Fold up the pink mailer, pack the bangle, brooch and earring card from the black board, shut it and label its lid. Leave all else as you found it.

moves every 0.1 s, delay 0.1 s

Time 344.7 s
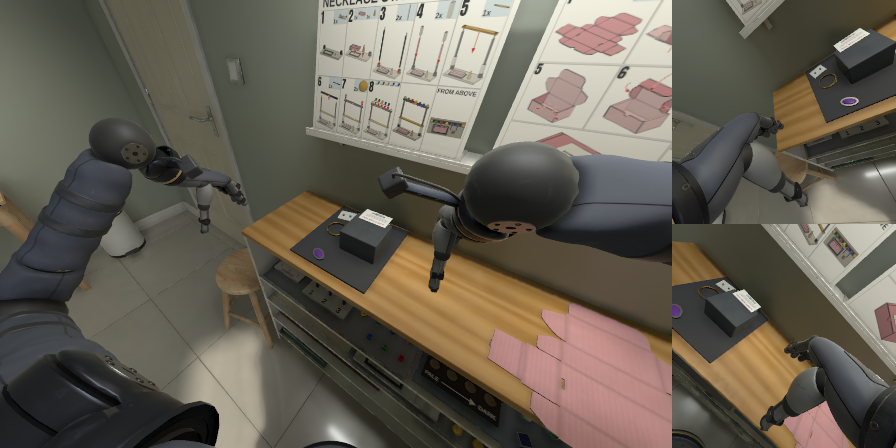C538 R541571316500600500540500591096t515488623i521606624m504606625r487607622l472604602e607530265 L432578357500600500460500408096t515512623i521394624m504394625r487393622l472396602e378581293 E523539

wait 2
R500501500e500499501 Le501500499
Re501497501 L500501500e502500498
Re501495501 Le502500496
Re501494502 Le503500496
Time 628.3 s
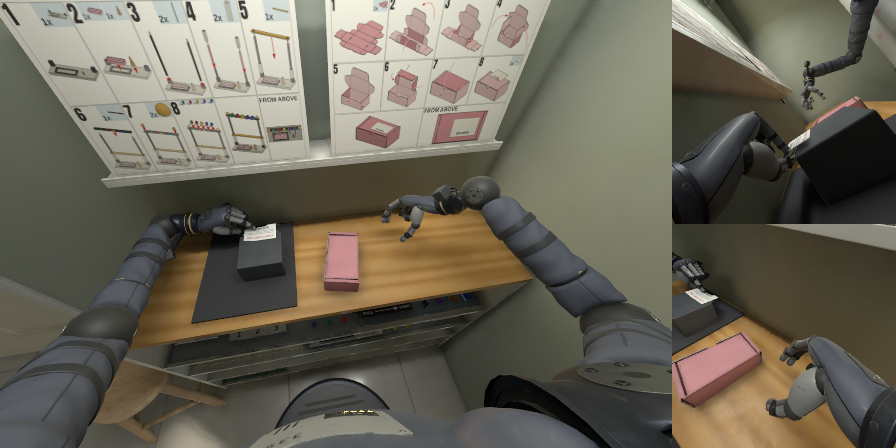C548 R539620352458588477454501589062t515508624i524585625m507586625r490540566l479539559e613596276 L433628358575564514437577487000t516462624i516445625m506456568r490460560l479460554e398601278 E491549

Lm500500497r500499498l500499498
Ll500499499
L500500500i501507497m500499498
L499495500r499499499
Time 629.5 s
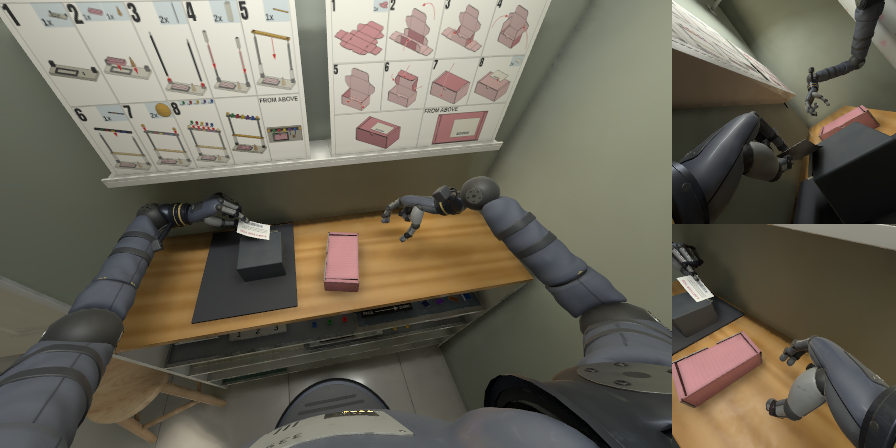C548 R539620352458588477454501589062t515508624i524585625m507586625r490540566l479539559e613596276 L431617357575564514437576487000t515462623i517449624m506456567r490458559l478459553e393599275 E491549

L495481499m500500501
L497489499l501500501
Li500502499
L500500500t501498500
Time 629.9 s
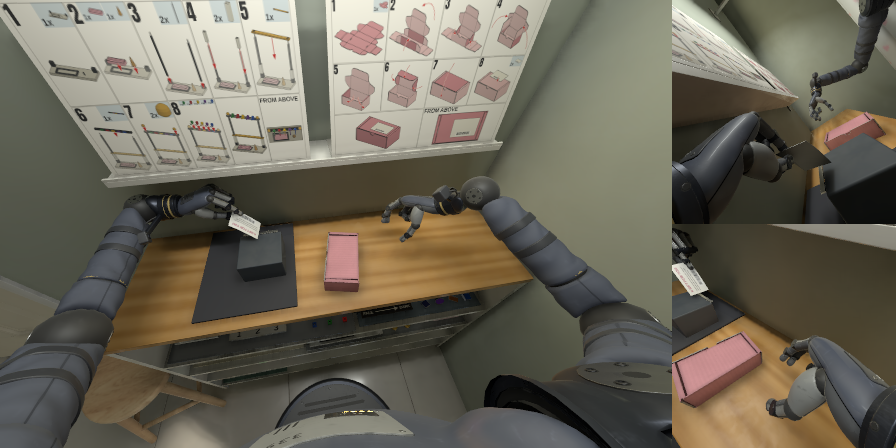C548 R539620352458588477454501589062t515508624i524585625m507586625r490540566l479539559e613596276 L430610357575564514437577488000t515461623i517448625m506456568r490458560l478460555e391598274 E491549

hold
L502499499
L513498491500498500500
L526497482500494500500
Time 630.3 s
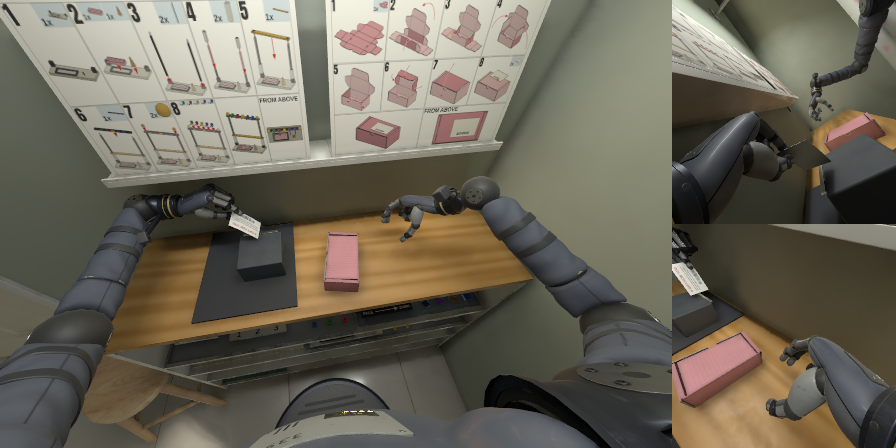C548 R539620352458588477454501589062t515508624i524585625m507586625r490540566l479539559e613596276 L432610356575564515437576487000t515461623i517448625m506456568r490458560l479460555e391599272 E491549

L537495478499490503500t501499500e486518459
L544494478497487506500e484511461
L548495480496486507500t501498500i501503499e486505468
L548496484496485507500t501497499i501504499m500500499r500500499l500500499e487498478
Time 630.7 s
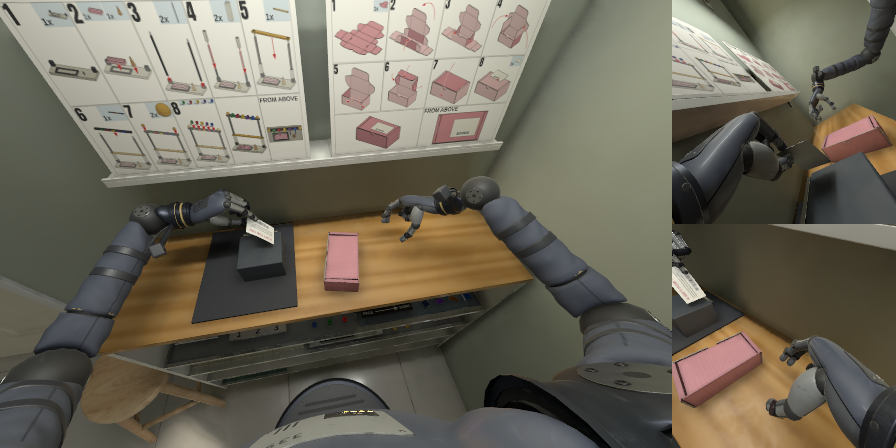C548 R539620352458588477454501589062t515508624i524585625m507586625r490540566l479539559e613596276 L450608347566571525435571472000t516461624i517448625m506456568r490458560l479460555e385605256 E491549

L542497488497484506500t501496499
L534498490497484504500i501506498m500500498r500500498l500499498
L527498493497484502500t500495499
L523499496497486501500m500499498r500499498
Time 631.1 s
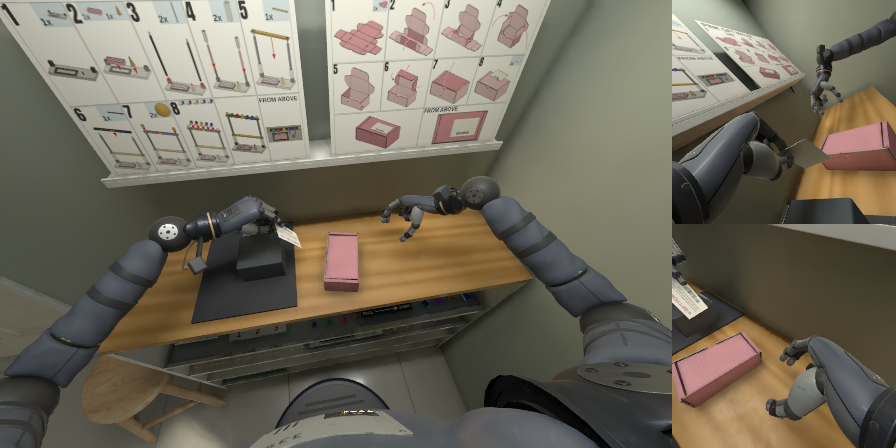C548 R539620352458588477454501589062t515508624i524585625m507586625r490540566l479539559e613596276 L464608343555576534438564456000t516461624i517448625m506456566r490458559l478459553e379601252 E491549

L523499496497487501500t501498499i500502499m500500499r500500499
L524499496498486501500m500500501r500500501l501500501
L524499497498485501500l501501501
L525499498497483502500m500500502
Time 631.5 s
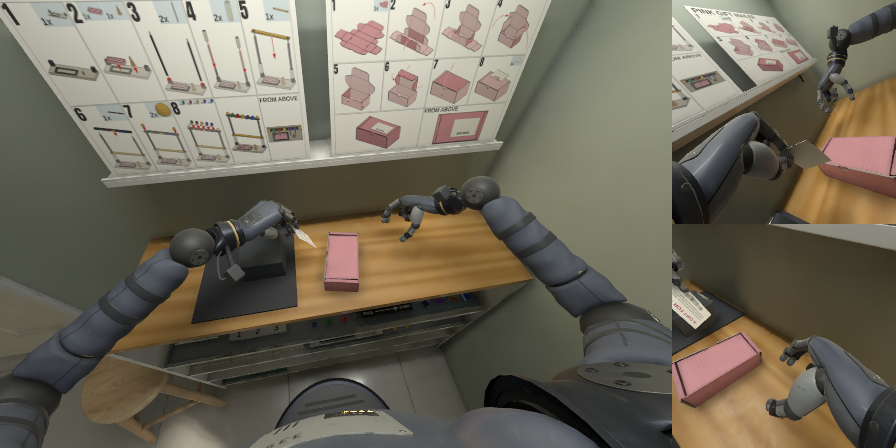C548 R539620352458588477454501589062t515508624i524585625m507586625r490540566l479539559e613596276 L475607341545579542449561440000t516461623i517448625m506456566r490458559l479459554e387609253 E491549

L525499499497482502500
L522500498498482501500
R499500499500498500500 L519501496500483500500t500497499i500503499l500500501
R494499493502491501500 L515502493504483499500t500498500i500502500
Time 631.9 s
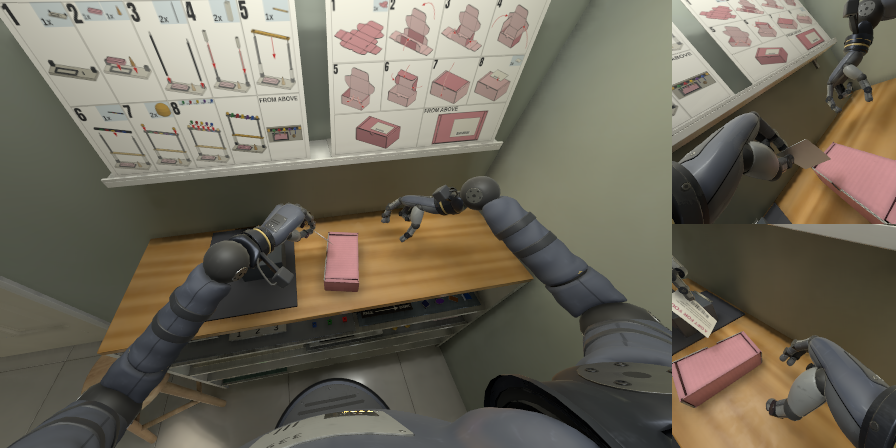C548 R539620352458588477453501588062t515508624i524585625m507586625r490540566l479539559e613596276 L484607340532581550466559427000t516461623i517448625m506456567r490458559l479460554e410624251 E491549

R490498487504485501500 L512503490507484498500t500497499i500503499
R489498484504482501500 L511504489508484497500t501498500i500502500e539517467
R488497485504481501500 L510504490509484497500i500502499r500501501e534512469
R487498486504481501500 L511504491509485497500e533509469
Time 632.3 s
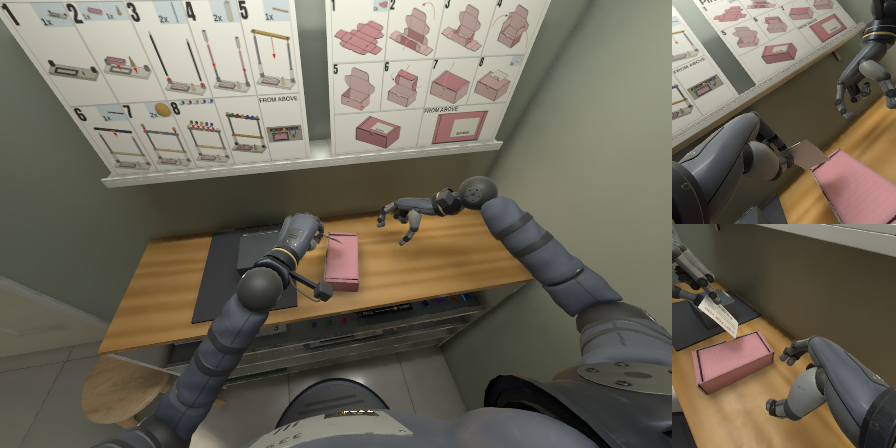C548 R535620346463589472435496576062t515508624i524585625m507586625r490540566l479539559e612597278 L489608337523574563484567427000t516461624i517448625m506456567r490458560l478460555e428632238 E491549

R487498487504481501500 L511505491509485498500t501497499i500503499e533506470
R488498487504481501500 L511506491509484498500e531503473
R487497487504481501500 L511506491509484497500e529501478
R486497487504482502500 L511507492509485497500m500500501e524500484
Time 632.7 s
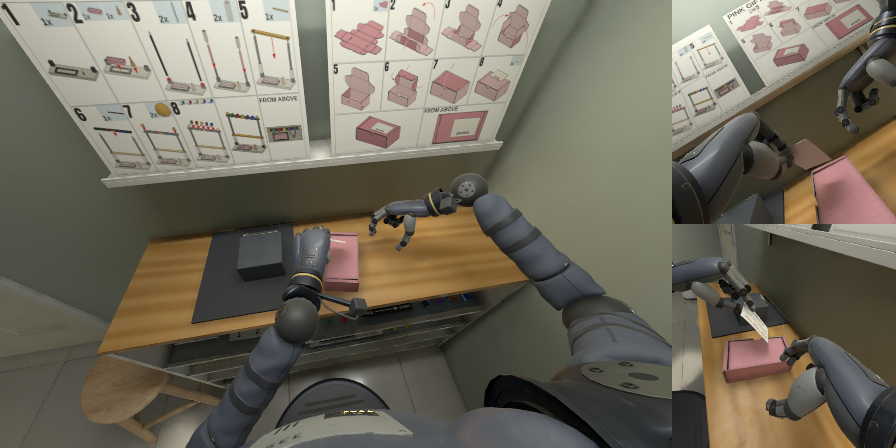C548 R529619339471590468414491551062t515508624i524585625m507586625r490540566l479539559e608599282 L494611333508563577506577436000t516461624i517449625m506456567r490459561l478460555e442634226 E491549

R486498487504482502500 L510509494508486498500e516499493
R486498487504481501500 L508515498506491499500e503500503
R487497489503483501500 L505519501503496499500e497500505
R491498494502490500500 L502513502
